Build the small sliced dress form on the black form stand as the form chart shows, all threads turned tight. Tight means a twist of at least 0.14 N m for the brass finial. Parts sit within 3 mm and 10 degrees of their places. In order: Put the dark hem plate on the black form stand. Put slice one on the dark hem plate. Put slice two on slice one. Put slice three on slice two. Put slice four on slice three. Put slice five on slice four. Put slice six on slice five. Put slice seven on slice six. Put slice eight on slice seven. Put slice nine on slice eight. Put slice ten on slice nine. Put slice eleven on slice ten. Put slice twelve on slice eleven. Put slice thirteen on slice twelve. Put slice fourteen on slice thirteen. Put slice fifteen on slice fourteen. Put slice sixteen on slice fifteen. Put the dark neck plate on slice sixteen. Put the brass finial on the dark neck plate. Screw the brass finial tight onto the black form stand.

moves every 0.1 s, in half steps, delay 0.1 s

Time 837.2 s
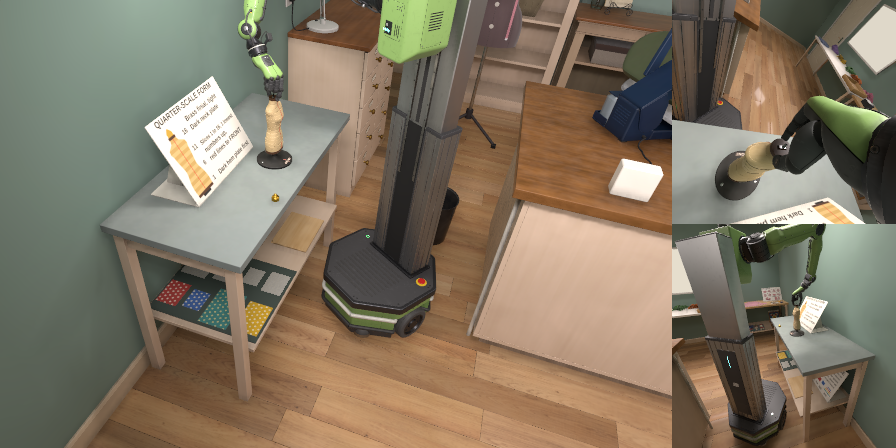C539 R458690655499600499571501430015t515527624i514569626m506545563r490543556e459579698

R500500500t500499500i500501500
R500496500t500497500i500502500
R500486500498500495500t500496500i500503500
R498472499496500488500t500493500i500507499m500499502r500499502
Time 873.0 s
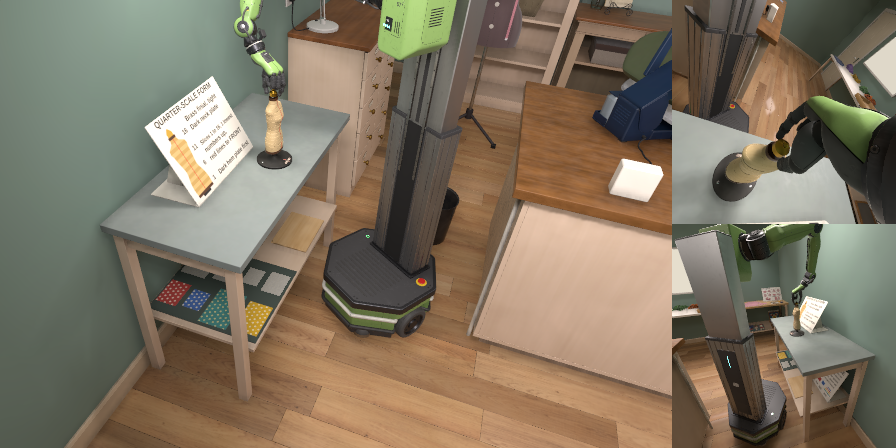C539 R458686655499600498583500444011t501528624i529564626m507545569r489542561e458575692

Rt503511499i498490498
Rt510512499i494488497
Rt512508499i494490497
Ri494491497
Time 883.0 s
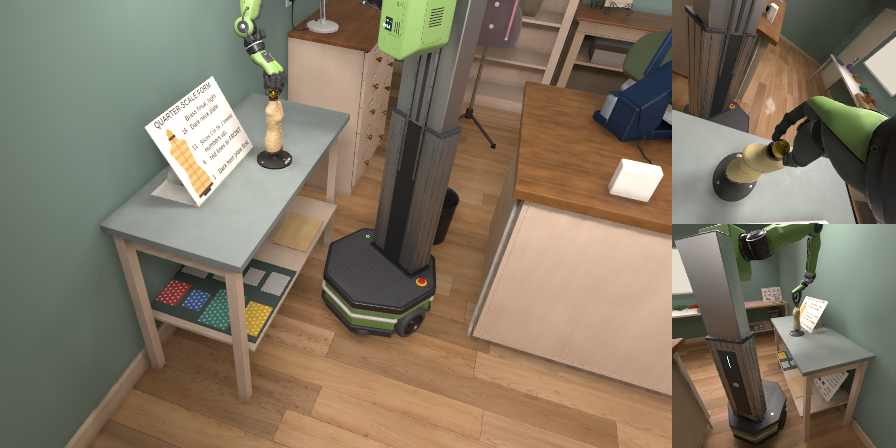C539 R458686655499600498583499444001t501535624i529558626m507545569r489542561e458575692

hold
Rt511507499i495491497
Rt512508498i494491496
Rt512508497i493491496
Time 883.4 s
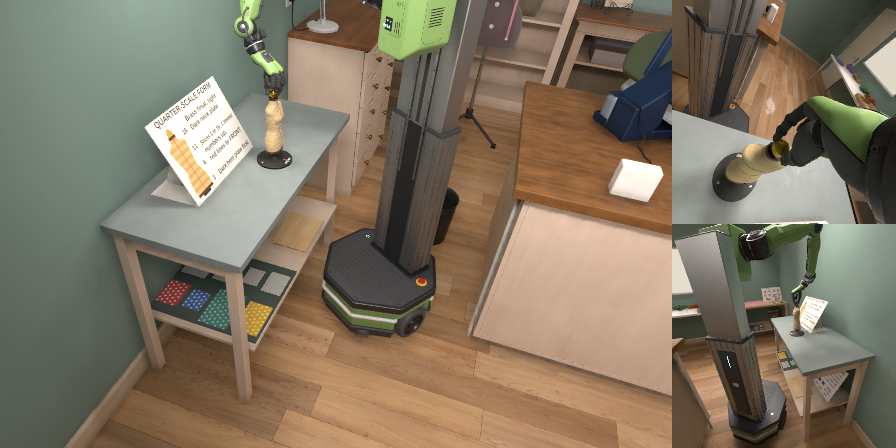C539 R458686655499600498583499444005t504533625i527560626m507545569r489542561e458575692

Rt512509497i493490496
Rt512510496i493489495
Rt511512496
Rt510513496i497487496
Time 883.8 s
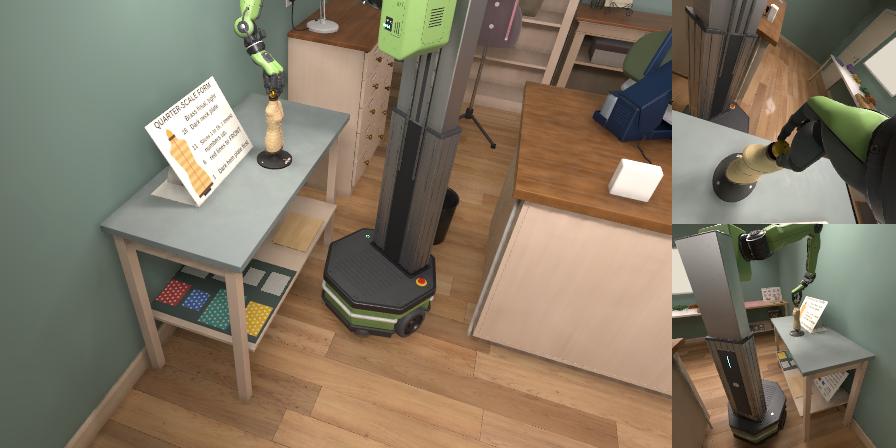C539 R459687655499600498583499444010t512529624i518564626m507545569r489542561e458575692

Rt505500500i498499500
Rt503497500i498501500
Rt502495500i499503500
Rt499496499i501502499
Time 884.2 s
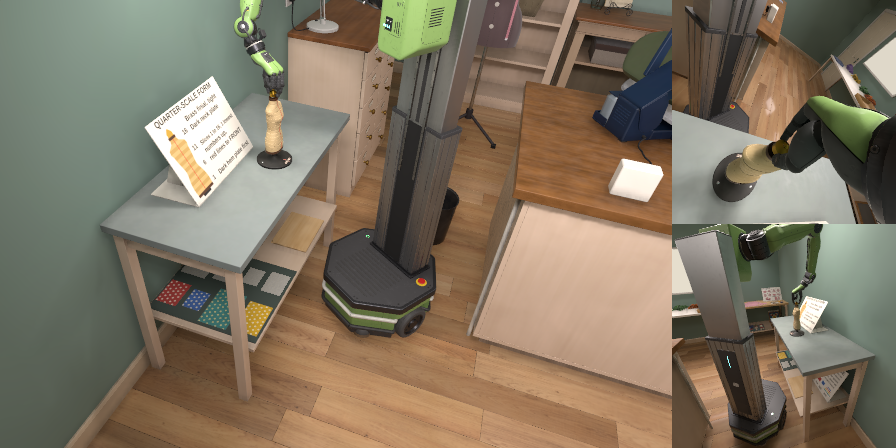C539 R459686655499600498583499444014t516527624i515567626m507545569r489542561e458575692

Rt492498500i507500500
Rt486503500i513497500
Rt484507500i514493500
Rt490509500i509492499
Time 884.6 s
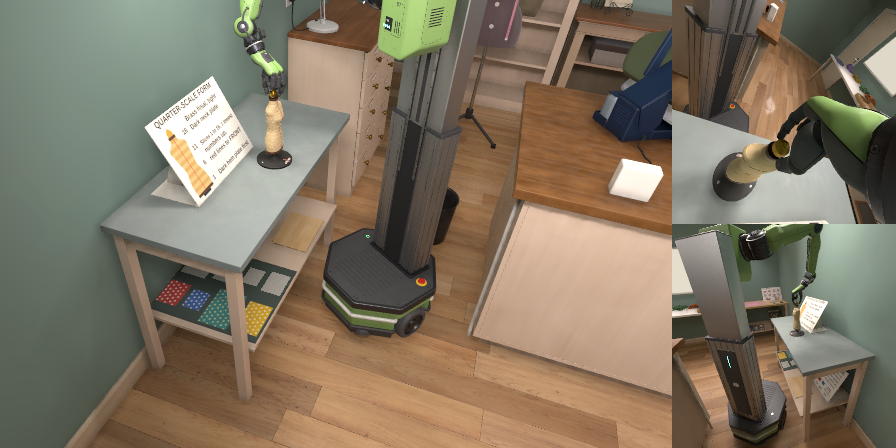C539 R458686655499600498583500444013t503527624i528565626m507545569r489542561e458575692

Rt499510500i501491499
Rt508512499i495488497
Rt510512498i493487496
Rt511507499i494490497
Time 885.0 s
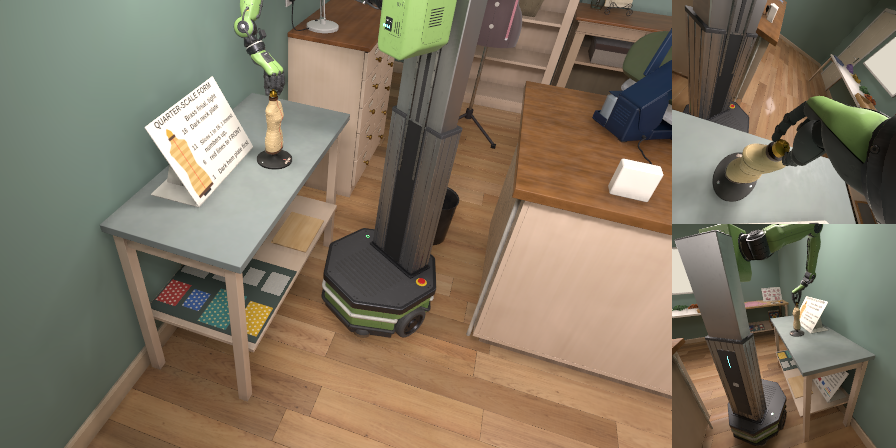C539 R458686655499600498583500444001t501535624i530558626m507545569r489542561e458575692

Rt511507499i494491497
Rt511507499i493491497
Rt512508498i493491496
Rt512509497i493490495
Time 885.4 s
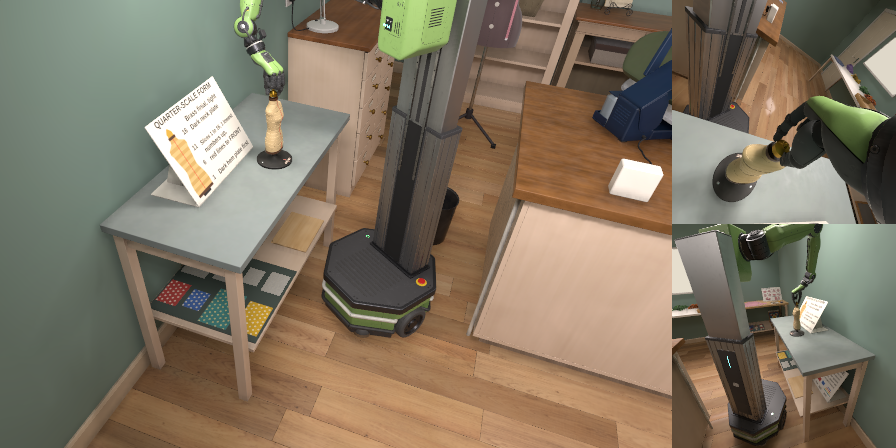C539 R459686655499600498583499444007t505531625i525561626m507545569r489542561e458575692

Rt512511496i493489495
Rt511512496i494488496
Rt509513496i496487496
Rt507514496
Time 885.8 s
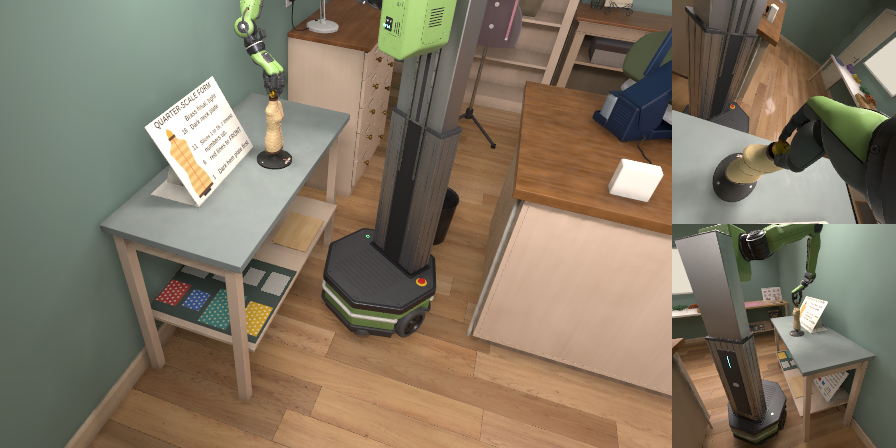C539 R459686655499600498583499444011t515529625i516565626m507545569r489542561e458575692

Rt501499500i498500500
Rt500496500i499503500
Rt499495499
Rt494497499i504502499
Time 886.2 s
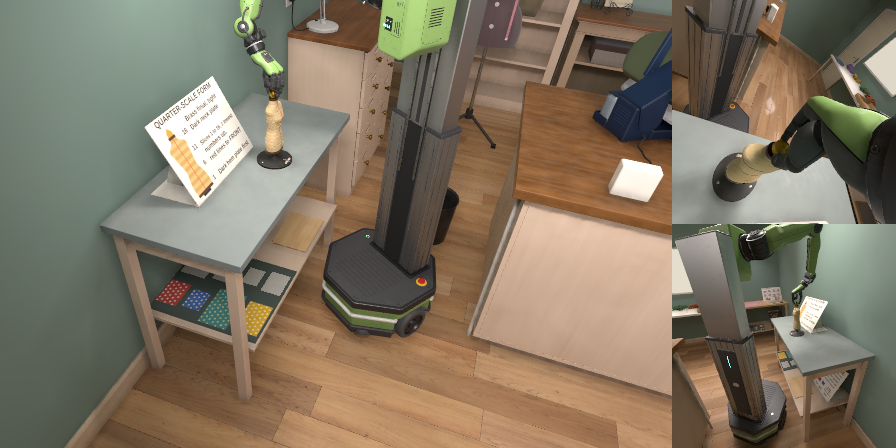C539 R458686655499600498583499444015t516526624i515568626m507545569r489542561e458575692

Rt488501500i511498500
Rt484506500i515494499
Rt487508500i513493500
Rt496509500i505492499
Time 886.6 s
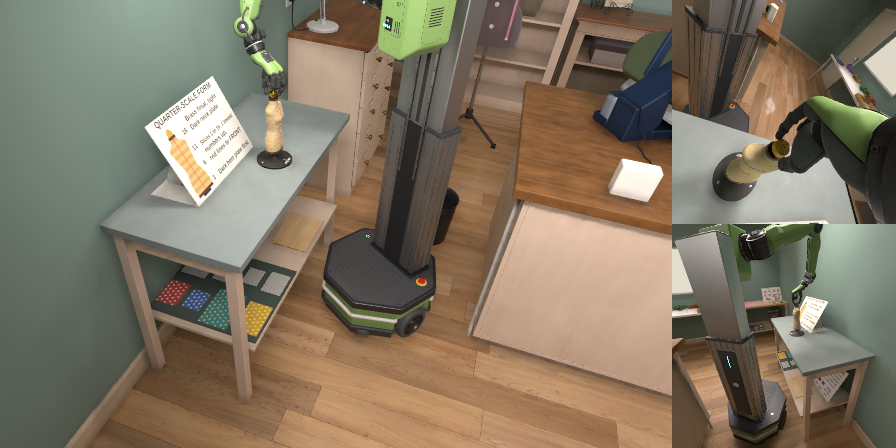C539 R458686655499600498583500444010t500529624i530563626m507545569r489542561e458575692

Rt505511499i497490498
Rt510512499i493487497
Rt511508500i494491498
Ri494491497
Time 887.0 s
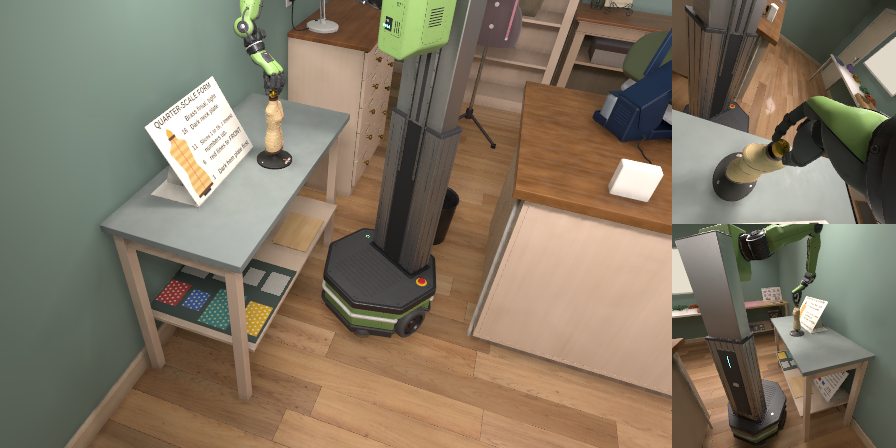C539 R458686655499600498583499444001t502535624i529557626m507545569r489542561e458575692

Rt511507499i494492497
Rt511508498i494492496
Rt512509497i493491496
Rt512510496i493491495
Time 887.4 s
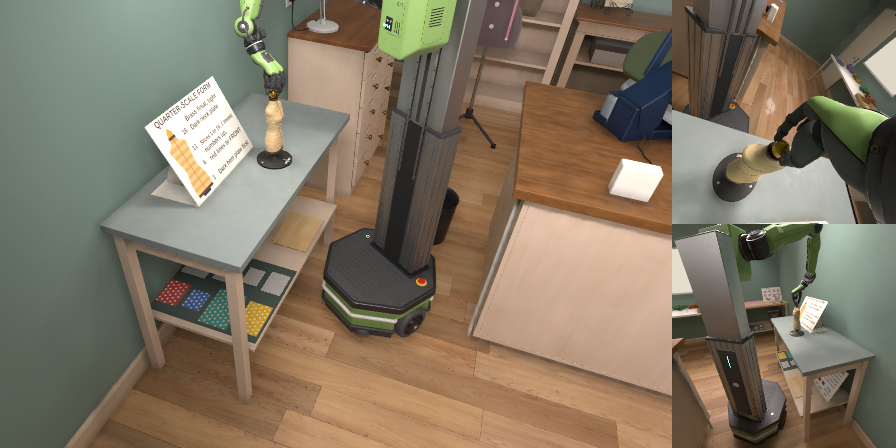C539 R459686655499600498583499444007t506531625i524561626m507545569r489542561e458575692

Rt512511496i494489496
Rt510512496i495488496
hold
Rt503499500i498500500
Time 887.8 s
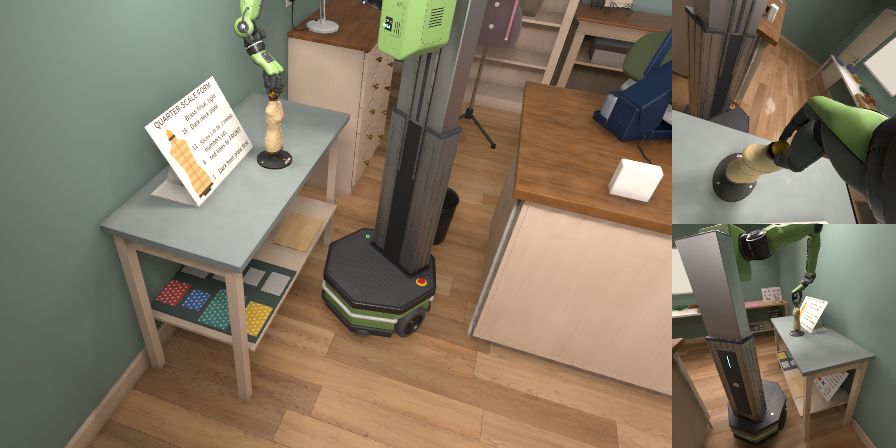C539 R459687655499600498583499444010t515530624i515564626m507545569r489542561e458575692

Rt501496500i499502500
Rt501495500i500504500
Rt497496499i502502499
Rt491499500i509500500
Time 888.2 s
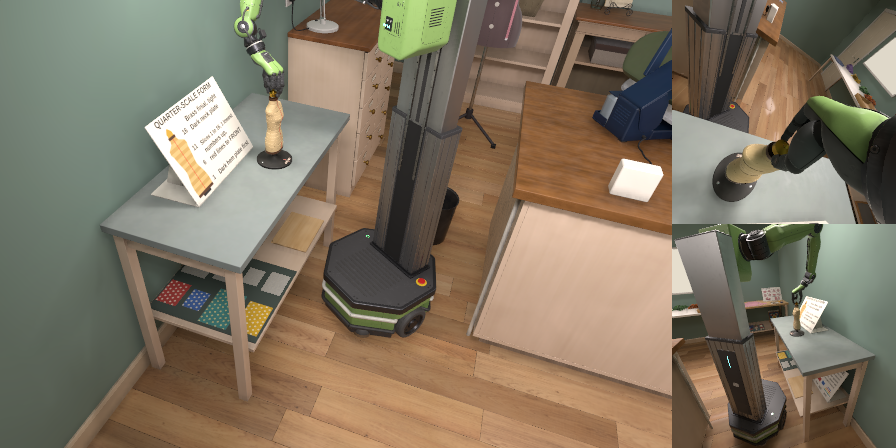C539 R458686655499600498583499444016t516525624i515568626m507545569r489542561e458575692

Rt485504500i513496500
Rt485508500i514493500
Rt492509499i508492499
Rt501510499i500490498
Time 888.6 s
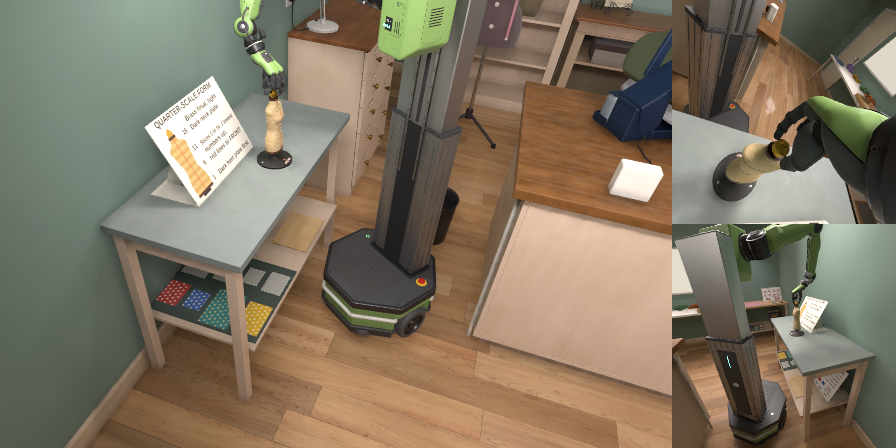C539 R458686655499600498583500444007t499531624i531561626m507545569r489542561e458575692

Rt508512499i494488497
Rt510512499i493488497
Rt511507500i494491498
Rt511507499i494491497
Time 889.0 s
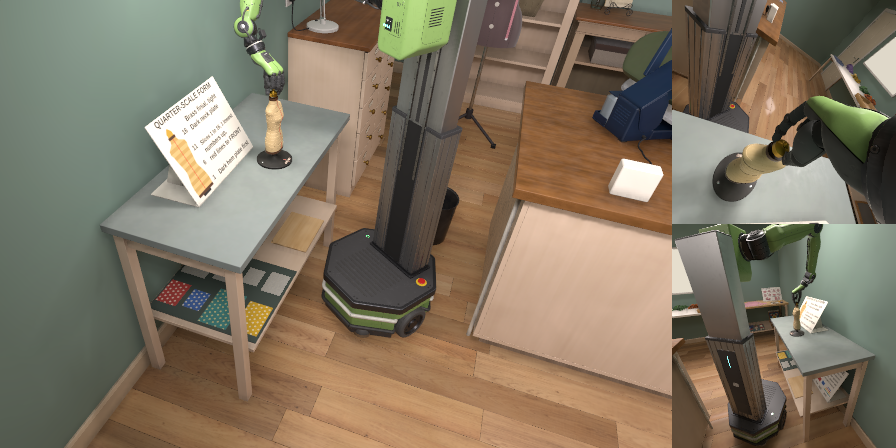C539 R458686655499600498583499444002t502535624i529558626m507545569r489542561e458575692

Rt512507498i494491496
R500502500t512508498i493491496
Rt512509497i493491496
Rt512511497i493490496
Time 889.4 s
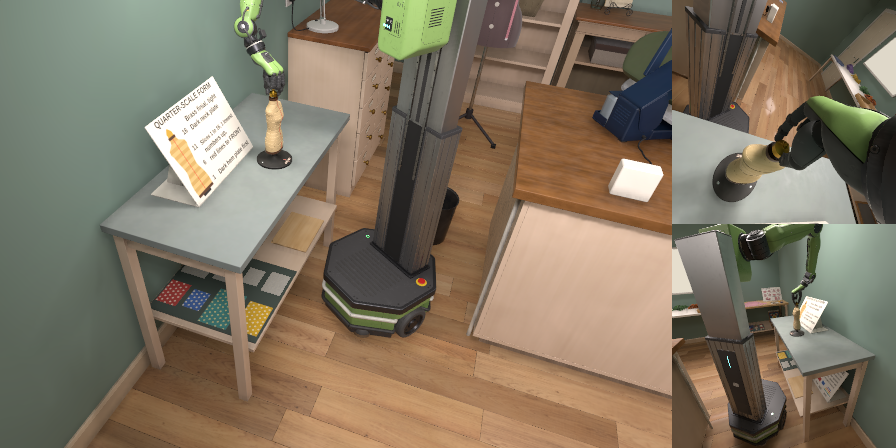C539 R459686655499600498583499444008t507530624i523562626m507545569r489542561e458575692

Rt512512496i495488496
Ri496487496
hold
Rt503498500i498501500
